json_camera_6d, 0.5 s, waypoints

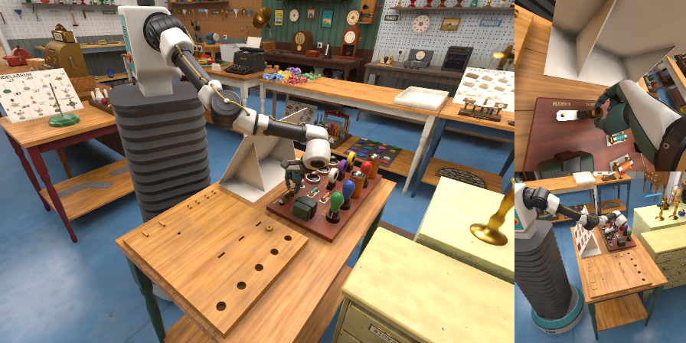R 133 65 994, -2 86 52, -36 -49 80, 8, tips 9 31 124, 21 62 125, 7 45 70, -10 42 62, -22 41 56. Base. Camera 597, 1 -86 -51
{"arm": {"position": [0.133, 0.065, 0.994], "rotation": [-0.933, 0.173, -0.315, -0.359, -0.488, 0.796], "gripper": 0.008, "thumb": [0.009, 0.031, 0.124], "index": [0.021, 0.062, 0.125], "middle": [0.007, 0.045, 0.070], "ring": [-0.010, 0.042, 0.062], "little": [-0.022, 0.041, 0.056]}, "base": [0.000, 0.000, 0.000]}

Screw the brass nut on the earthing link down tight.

{"arm": {"position": [0.133, 0.065, 0.993], "rotation": [-0.933, 0.173, -0.314, -0.358, -0.487, 0.796], "gripper": 0.014, "thumb": [0.016, 0.026, 0.124], "index": [0.014, 0.068, 0.125], "middle": [0.007, 0.045, 0.070], "ring": [-0.010, 0.042, 0.062], "little": [-0.021, 0.041, 0.055]}, "base": [0.000, 0.000, 0.000]}
